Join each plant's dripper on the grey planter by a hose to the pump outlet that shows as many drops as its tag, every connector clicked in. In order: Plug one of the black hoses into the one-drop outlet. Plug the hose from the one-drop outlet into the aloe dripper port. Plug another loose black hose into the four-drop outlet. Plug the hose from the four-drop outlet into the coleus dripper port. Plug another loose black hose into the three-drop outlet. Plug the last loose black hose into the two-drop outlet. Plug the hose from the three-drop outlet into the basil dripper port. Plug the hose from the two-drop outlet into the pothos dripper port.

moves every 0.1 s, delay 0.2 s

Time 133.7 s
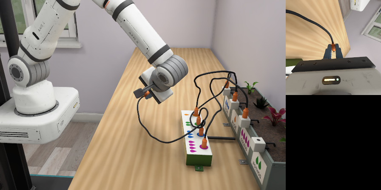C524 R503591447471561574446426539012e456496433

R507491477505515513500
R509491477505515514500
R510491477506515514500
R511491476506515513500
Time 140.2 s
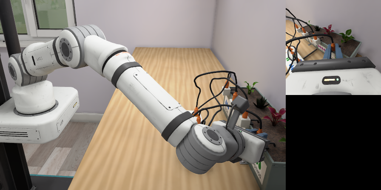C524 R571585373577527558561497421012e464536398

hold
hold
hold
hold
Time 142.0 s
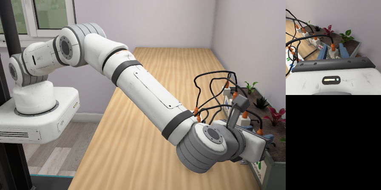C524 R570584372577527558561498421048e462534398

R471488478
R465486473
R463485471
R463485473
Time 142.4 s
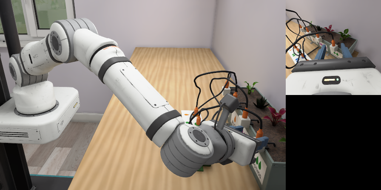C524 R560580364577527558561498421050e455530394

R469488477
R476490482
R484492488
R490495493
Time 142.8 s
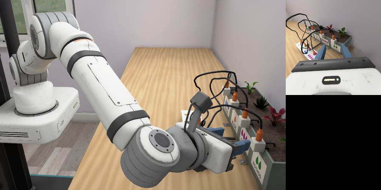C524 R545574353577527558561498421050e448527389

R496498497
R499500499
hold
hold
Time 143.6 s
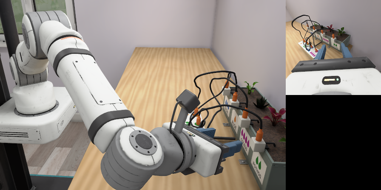C524 R541573350577527558561498421050e446526389

hold
hold
hold
hold
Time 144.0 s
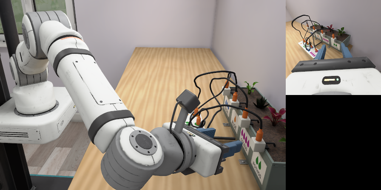C524 R541573350577527558561498421050e446526389

done
